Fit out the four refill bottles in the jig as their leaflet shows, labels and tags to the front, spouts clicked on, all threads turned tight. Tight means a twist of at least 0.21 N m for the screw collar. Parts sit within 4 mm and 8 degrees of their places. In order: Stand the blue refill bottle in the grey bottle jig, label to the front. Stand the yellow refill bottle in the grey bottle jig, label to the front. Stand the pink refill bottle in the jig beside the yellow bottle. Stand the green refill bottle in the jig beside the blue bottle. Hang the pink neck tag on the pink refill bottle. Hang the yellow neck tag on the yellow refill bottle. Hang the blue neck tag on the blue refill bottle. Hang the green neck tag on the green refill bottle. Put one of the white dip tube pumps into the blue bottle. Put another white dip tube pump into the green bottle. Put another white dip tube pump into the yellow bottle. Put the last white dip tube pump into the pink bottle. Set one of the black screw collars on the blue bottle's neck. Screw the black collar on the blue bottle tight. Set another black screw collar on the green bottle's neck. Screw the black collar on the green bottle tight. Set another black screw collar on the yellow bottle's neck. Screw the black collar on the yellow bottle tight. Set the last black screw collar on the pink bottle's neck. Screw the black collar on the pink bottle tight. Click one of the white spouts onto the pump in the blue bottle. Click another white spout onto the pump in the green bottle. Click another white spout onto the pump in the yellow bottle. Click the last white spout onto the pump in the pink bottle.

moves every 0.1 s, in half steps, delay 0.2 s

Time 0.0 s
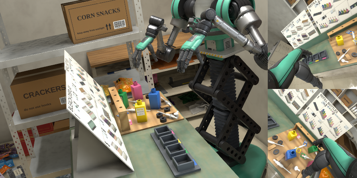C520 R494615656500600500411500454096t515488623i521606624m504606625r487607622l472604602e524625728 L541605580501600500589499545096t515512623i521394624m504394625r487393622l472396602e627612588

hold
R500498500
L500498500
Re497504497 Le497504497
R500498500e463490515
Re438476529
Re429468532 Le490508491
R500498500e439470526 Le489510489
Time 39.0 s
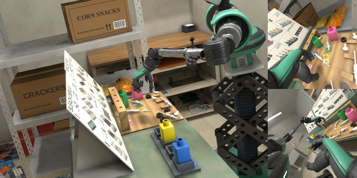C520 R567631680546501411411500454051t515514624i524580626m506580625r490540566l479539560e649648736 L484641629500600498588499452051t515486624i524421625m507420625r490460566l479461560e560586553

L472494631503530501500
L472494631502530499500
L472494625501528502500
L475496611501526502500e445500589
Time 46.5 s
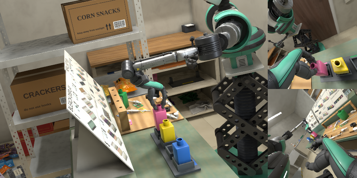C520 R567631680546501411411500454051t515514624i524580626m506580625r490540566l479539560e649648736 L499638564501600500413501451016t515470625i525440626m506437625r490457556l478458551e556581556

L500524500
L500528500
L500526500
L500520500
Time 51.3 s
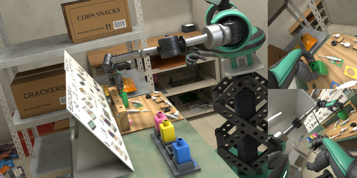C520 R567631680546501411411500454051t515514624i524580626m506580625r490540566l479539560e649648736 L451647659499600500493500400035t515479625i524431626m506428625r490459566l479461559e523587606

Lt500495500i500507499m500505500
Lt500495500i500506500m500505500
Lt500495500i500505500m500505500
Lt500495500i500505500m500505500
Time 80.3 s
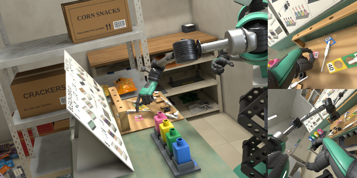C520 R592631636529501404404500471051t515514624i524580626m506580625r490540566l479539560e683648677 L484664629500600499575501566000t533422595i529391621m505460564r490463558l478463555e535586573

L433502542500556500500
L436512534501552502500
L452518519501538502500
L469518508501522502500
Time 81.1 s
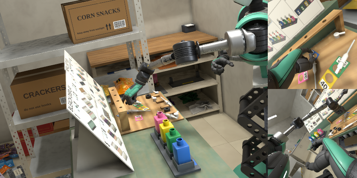C520 R592631636529501404404500471051t515514624i524580626m506580625r490540566l479539560e683648677 L466666639500600498598501522000t533422595i529391621m505460564r490463558l478463555e536590578

L498508494
L496516491
L495524487e500506500
L496524489
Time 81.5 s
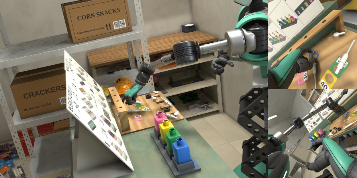C520 R592631636529501404404500471051t515514624i524580626m506580625r490540566l479539560e683648677 L466667638499600498598501522000t533422595i529391621m505460564r490463558l478463555e536590577

L498520494
L502514499
L505506507
L507502512
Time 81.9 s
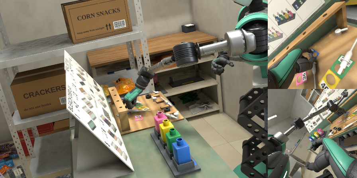C520 R592631636529501404404500471051t515514624i524580626m506580625r490540566l479539560e683648677 L465672636499600498598501522000t533422595i529390621m505460564r490463558l478463555e536592578

L510500526i500501501
L515500537
L520500546
L522500545i501502501
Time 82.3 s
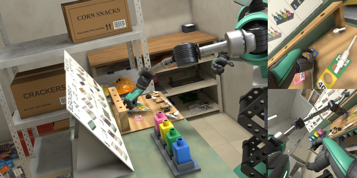C520 R592631636529501404404500471051t515514624i524580626m506580625r490540566l479539560e683648677 L466672639499600498598501522000t533422595i528389621m505460564r490463558l478463555e536592580

L521500543
L518502540i501502501
L514502531e507500529
L511498522
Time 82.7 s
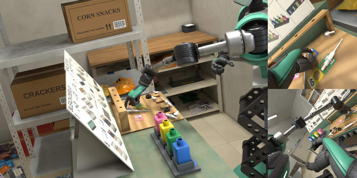C520 R592631636529501404404500471051t515514624i524580626m506580625r490540566l479539560e683648677 L470672648499600498598501522000t533422595i529389621m505460564r490463558l478463555e538594586

L505486513
L501472504
L499462498
L499464498i499500499
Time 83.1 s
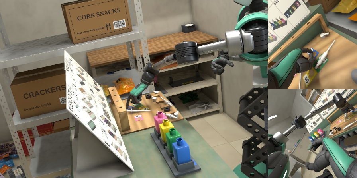C520 R592631636529501404404500471051t515514624i524580626m506580625r490540566l479539560e683648677 L472671653499600498598502522000t533422595i529390622m505460564r490463558l478463555e539593590

L499476498i499499499
hold
Li500499500
hold
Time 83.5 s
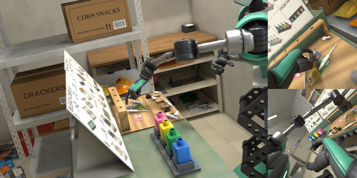C520 R592631636529501404404500471051t515514624i524580626m506580625r490540566l479539560e683648677 L472665652499600498598501522000t533422595i529391621m505460564r490463558l478463555e538590588

hold
L496498506499506503500
L489500511499514509500
L481500516498526518500
L474502521499536524500
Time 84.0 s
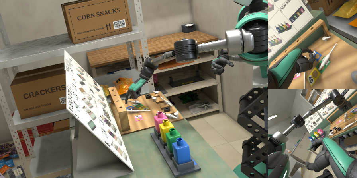C520 R592631636529501404404500471051t515514624i524580626m506580625r490540566l479539560e683648677 L472664653499600498598502521000t533422595i529390621m505460564r490463558l478463555e538590588

L464500529501544530500
L459504533502550533500
L459508531504546531500
L463514527505536524500
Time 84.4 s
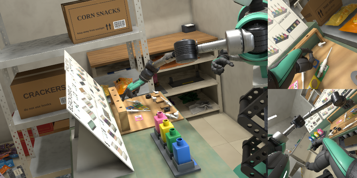C520 R592631636529501404404500471051t515514624i524580626m506580625r490540566l479539560e683648677 L464664658480598500598520494000t533422595i529390621m505460564r490463558l478463555e538591587

L471514520506522515500
L482512514504512509500
L492506507
L497502503501502502500
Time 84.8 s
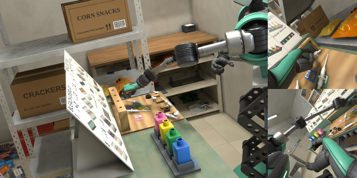C520 R592631636529501404404500471051t515514624i524580626m506580625r490540566l479539560e683648677 L457666663468594507591533474000t533422595i529390621m505460564r490463558l478463555e538595588

hold
hold
hold
hold
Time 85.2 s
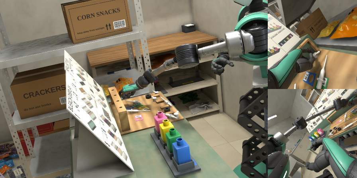C520 R592631636529501404404500471051t515514624i524580626m506580625r490540566l479539560e683648677 L456667664466594508589535472000t533422595i529390621m505460564r490463558l478463555e539596589

L494506502
L490514506
L489520511502500499500
L490522513
L492518507
L498512501
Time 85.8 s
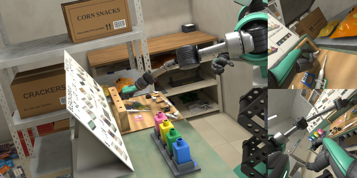C520 R592631636529501404404500471051t515514624i524580626m506580625r490540566l479539560e683648677 L454670666466594509590535472000t533422595i529390621m505460564r490463558l478463555e541600593

L505506496
L511504489
L521500481
L529500471i500502501
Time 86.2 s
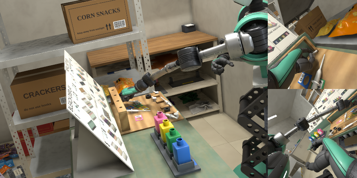C520 R592631636529501404404500471051t515514624i524580626m506580625r490540566l479539560e683648677 L454673666466594509589535472000t533422595i529388621m505460564r490463558l478463555e541601593

L536500466i500503501
L540500465
L540500465
L538502466i500502501e491482454
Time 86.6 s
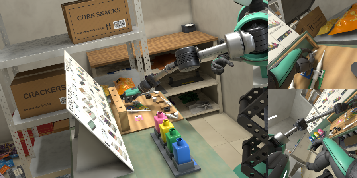C520 R592631636529501404404500471051t515514624i524580626m506580625r490540566l479539560e683648677 L460672660465593509589536472000t533422595i529389621m505460564r490463558l478463555e538598582

L536502466e493482460
L534500467
L526502474
L518498484i499502500
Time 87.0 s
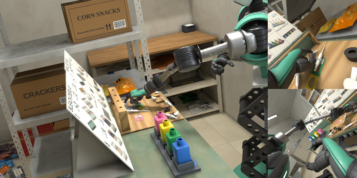C520 R592631636529501404404500471051t515514624i524580626m506580625r490540566l479539560e683648677 L467672654465593509589536472000t533422595i529390621m505460564r490463558l478463555e536595575

L509482494
L503462497
L500450500
L500454500i500499500e497468493
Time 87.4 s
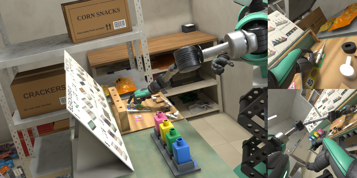C520 R592631636529501404404500471051t515514624i524580626m506580625r490540566l479539560e683648677 L471670651466593509589536472000t533422595i528392621m505460564r490463558l478463555e536593568

L500468500
hold
Li500499500
hold
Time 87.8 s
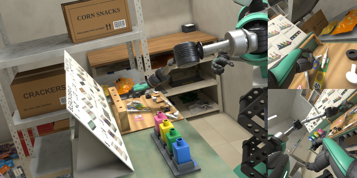C520 R592631636529501404404500471051t515514624i524580626m506580625r490540566l479539560e683648677 L472663651466594509589535472000t533422595i528391621m505460564r490463558l478463555e535588567

hold
L513500489499500498500
L526500473499500496500
L550498448498502494500
L569498430497502493500e510480423
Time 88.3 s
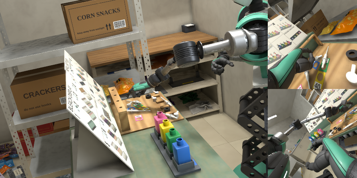C520 R592631636529501404404500471051t515514624i524580626m506580625r490540566l479539560e683648677 L473663649467594509590534472000t533422595i528390621m505460564r490463558l478463555e536588564

L581500416496502491500e517478414
L580500419496502489500e521480418
L563502436496502491500
L541502458497502493500
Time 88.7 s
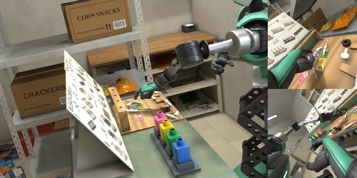C520 R592631636529501404404500471051t515514624i524580626m506580625r490540566l479539560e683648677 L487663635471596507591529470000t533422595i528390621m505460564r490463558l478463555e539584548

L520500479
L508500493
hold
hold
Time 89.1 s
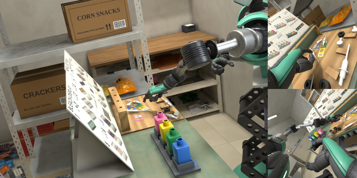C520 R592631636529501404404500471051t515514624i524580626m506580625r490540566l479539560e683648677 L495663628475597506592526469000t533422595i528390621m505460564r490463558l478463555e541583542

B502497500
B508488500
B516475500
B524463500
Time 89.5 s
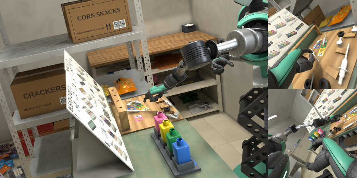C520 R592631636529501404404500471051t515514624i524580626m506580625r490540566l479539560e683648677 L495663628475597506592525469000t533422595i528390621m505460564r490463558l478463555e541583542

B529454499
B533449499
B533448500
B531452500
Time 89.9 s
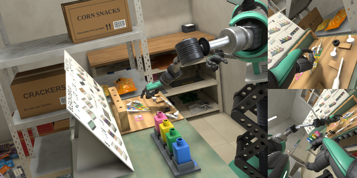C520 R588631655529501404404500471051t515514624i524580626m506580625r490540566l479539560e679648692 L490663647476597506592525469000t533422595i528390621m505460564r490463558l478463555e537583558

B525460500
L501498497 B519471500
B510484500
hold
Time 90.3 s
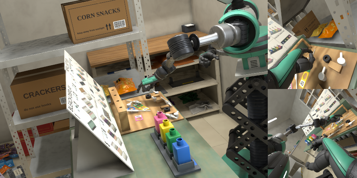C520 R583631677529500404404500471051t515514624i524580626m506580625r490540566l479539560e674648715 L486664668476597506592525469000t533422595i528390621m505460564r490463558l478463555e532583580

hold
hold
hold
hold
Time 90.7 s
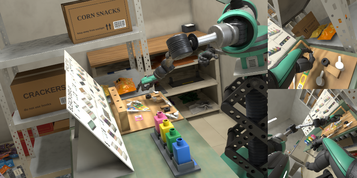C520 R583631678529501404404500471051t515514624i524580626m506580625r490540566l479539560e673648719 L485663670475597506592525469000t533422595i528390621m505460564r490463558l478463555e531583585

hold
hold
hold
hold
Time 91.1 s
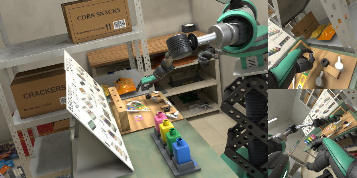C520 R582631679529501404404500471051t515514624i524580626m506580625r490540566l479539560e673648719 L485663671476597506592525469000t533422595i528390621m505460564r490463558l478463555e531583585

hold
L496496489499496498500
L490494470498492494500
L482488443496486491500
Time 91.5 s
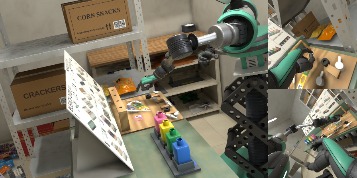C520 R582631679529501404404500471051t515514624i524580626m506580625r490540566l479539560e673648719 L485663670476597506592525469000t533422595i528390621m505460564r490463558l478463555e531583584

L476484423497480488500
L474480412497476486500e527480453
L472480414497476486500e528488452
L477484432497482488500e525502460
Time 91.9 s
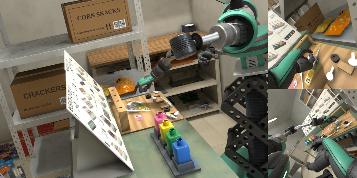C520 R582631678529501404404500471051t515514624i524580626m506580625r490540566l479539560e673648719 L482661658482598502596518479000t533422595i528390621m505460564r490463558l478463555e534582578

L485492452499488492500e519510471
L493496477499494496500
hold
hold
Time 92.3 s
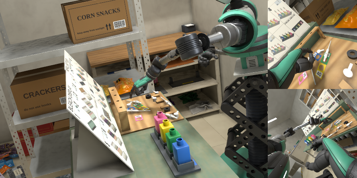C520 R582631678529501404404500471051t515514624i524580626m506580625r490540566l479539560e673648719 L478658645489599500599511490000t533422595i528390621m505460564r490463558l478463555e540581570

hold
L500498500
Lt500501502
Lt498515515i496501501m500500502r500500501
Lt493547531i491503502m501499505l500500501
